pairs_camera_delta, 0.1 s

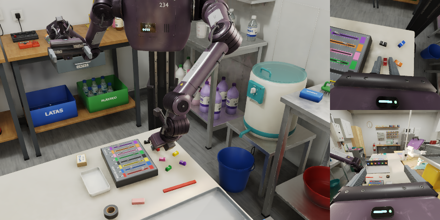R -322 -186 1098, 45 51 -73, -89 17 -43, 110. L -31 139 1216, -34 42 84, 83 -28 48, 20. Camera 752, 0 -86 -50

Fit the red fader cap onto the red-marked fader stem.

R: position x=+0 y=+0 z=+0 rotation rx=+0.0 ry=+0.0 rz=+0.0 | L: position x=+0 y=+0 z=+0 rotation rx=-0.1 ry=-0.1 rz=-0.1 grip=-20
